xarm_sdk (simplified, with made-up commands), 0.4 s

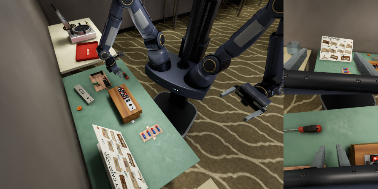R 294 -329 108, -32 14 -94, 40 92 0, 26. L 327 354 325, 88 -46 -7, -46 -89 6, 110. Base. Camera 805 262 783, -51 -40 -76, -60 80 -1
right.set_servo_cartesian([293.6, -329.0, 107.7, 179.8, -20.3, 156.5])
right.set_gripper_position(203)
left.set_servo_cartesian([326.5, 353.5, 325.3, 138.2, -84.6, 14.2])
left.set_gripper_position(850)
base.move(0.0, 0.0, 0.0)

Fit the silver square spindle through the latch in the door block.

right.set_servo_cartesian([296.2, -393.6, 107.0, 180.1, -23.4, 108.8])
left.set_servo_cartesian([326.6, 353.3, 325.4, 138.3, -84.7, 14.2])
base.move(-0.2, 0.1, 0.0)
